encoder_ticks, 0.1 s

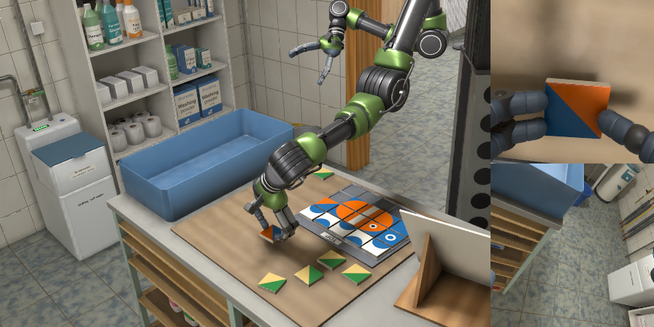R joints 17 -17 129 44 -111 0, 446 -161 196, 73 46 -50, 68 -45 58, 126, tips 0 -75 146, 12 74 147, -12 74 147. L joints 52 31 56 41 -88 88, 485 624 45, 1 -1 -100, 79 -61 2, 36, tips 0 27 129, 12 -26 131, -12 -26 131. Torso joints 784. Base. Camera 306 1659 815, 19 -86 -48, -98 -16 -10
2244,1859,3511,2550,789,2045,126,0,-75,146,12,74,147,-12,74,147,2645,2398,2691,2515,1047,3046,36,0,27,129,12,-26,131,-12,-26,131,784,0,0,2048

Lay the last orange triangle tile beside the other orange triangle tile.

2245,1858,3511,2550,789,2044,126,0,-75,146,12,74,147,-12,74,147,2646,2263,2926,2517,961,3104,21,0,20,126,12,-21,129,-12,-21,129,784,0,0,2048
